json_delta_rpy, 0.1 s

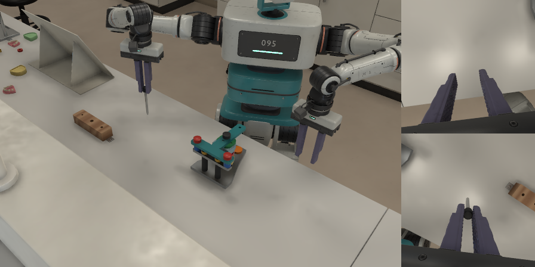R 309 -390 239, 0 -1 -100, -10 -99 1, 15. L 462 154 169, 1 -1 -100, -50 -87 0, 40. Base. Camera 1403 4 966, -77 -14 -62, -19 98 1

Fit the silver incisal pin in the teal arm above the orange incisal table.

{"right": {"position": {"x": 0.5, "y": 22.9, "z": 4.0}, "rotation": {"roll": 0.0, "pitch": 0.0, "yaw": 4.0}, "grip": 0.00}, "left": {"position": {"x": -0.4, "y": 7.0, "z": -0.3}}}
